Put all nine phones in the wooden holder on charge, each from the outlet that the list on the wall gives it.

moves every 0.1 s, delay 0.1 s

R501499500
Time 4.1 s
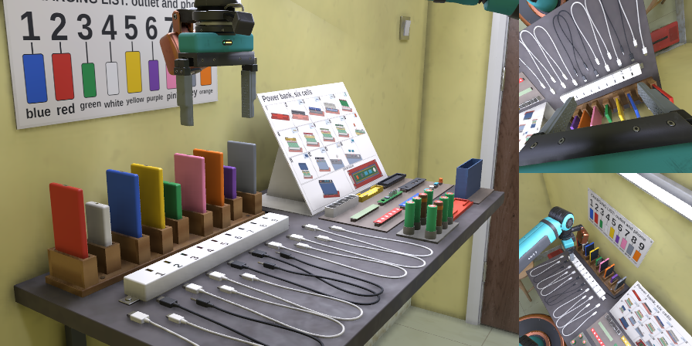C514 R484529462500600500427500431110

B496503500
B486512500
R502498498 B474522500
B464530500
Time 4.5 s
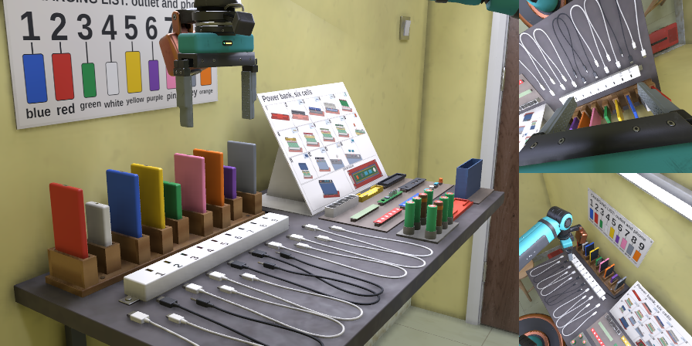C514 R484529458500600500427500431110

B461533500
B463532500
B471525500
B483514500
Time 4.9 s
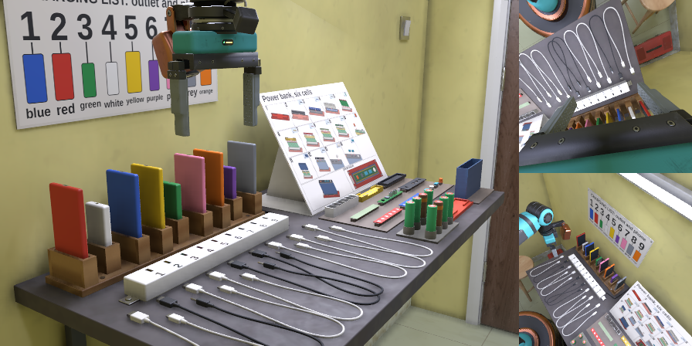C514 R485529437500600500427500431110

hold
hold
hold
hold
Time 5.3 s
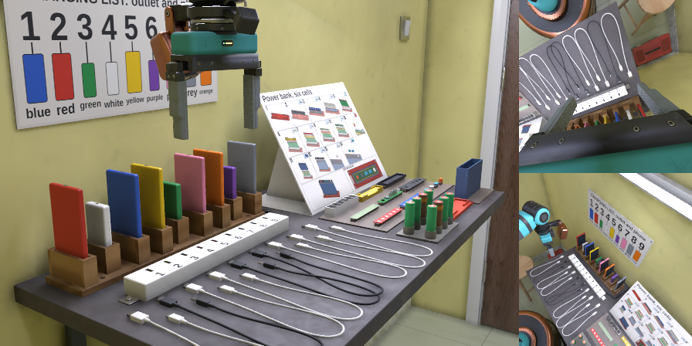C514 R486529434500600500427500431110

hold
hold
hold
R510500516501499501487
R518502534502498502473
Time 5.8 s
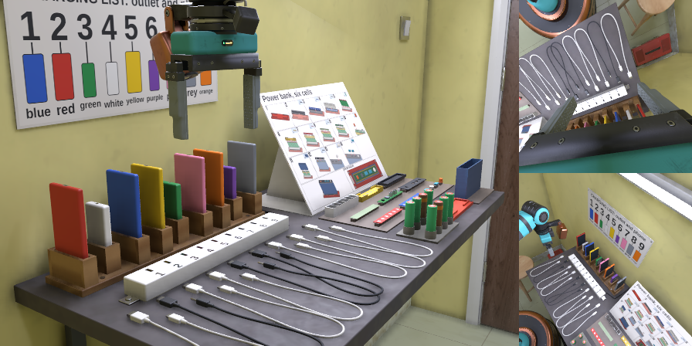C514 R486529434500600500427500431110

R527507550503496504500
R530511557505494505487
R532516560506493506500
R532519560507493507487
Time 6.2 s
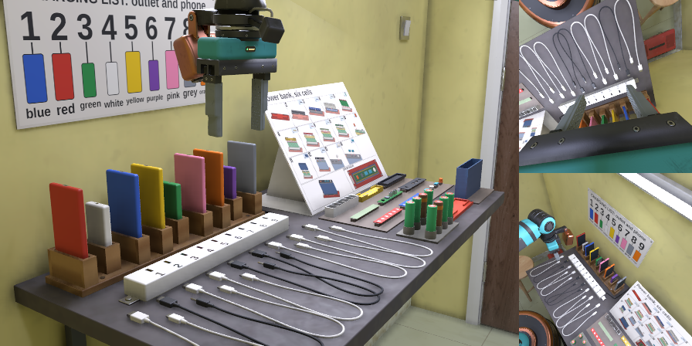C514 R492531446497600502430499429072

R531523559507493507500
R531526558507493507486
R529529556507493507500
R528530553506494506487
